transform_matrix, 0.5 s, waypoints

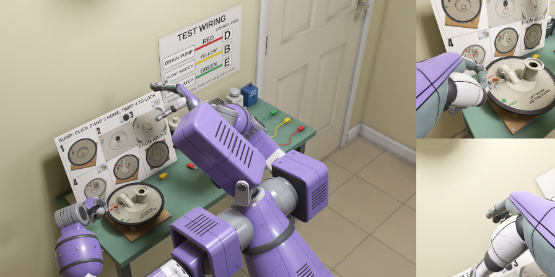R 507 5 393, 59 78 -20, 77 -48 42, 96, tips 15 -12 123, 21 106 124, 4 106 125, -13 107 122. L 434 282 126, -16 -51 -85, -96 27 2, 0, tips 32 -78 94, 29 -110 121, 5 -40 64, -10 -37 58. Base. Camera -588 797 1337, 57 -52 -63, -68 -73 -1
right matrix: -0.232 0.770 0.595 0.507 0.406 -0.479 0.778 0.005 0.884 0.422 -0.201 0.393; gripper: 0.096; thumb: 0.015 -0.012 0.123; index: 0.021 0.106 0.124; middle: 0.004 0.106 0.125; ring: -0.013 0.107 0.122
left matrix: -0.216 -0.963 -0.161 0.434 -0.819 0.268 -0.507 0.282 0.532 0.022 -0.847 0.126; gripper: 0.000; thumb: 0.032 -0.078 0.094; index: 0.029 -0.110 0.121; middle: 0.005 -0.040 0.064; ring: -0.010 -0.037 0.058
base: 0.000 0.000 0.000

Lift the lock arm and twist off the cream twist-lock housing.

right matrix: -0.232 0.770 0.594 0.507 0.405 -0.479 0.779 0.005 0.884 0.422 -0.201 0.393
left matrix: -0.317 -0.917 -0.242 0.450 -0.824 0.393 -0.408 0.268 0.470 0.070 -0.880 0.116; index: 0.029 -0.110 0.122; middle: 0.005 -0.040 0.065; ring: -0.010 -0.037 0.059
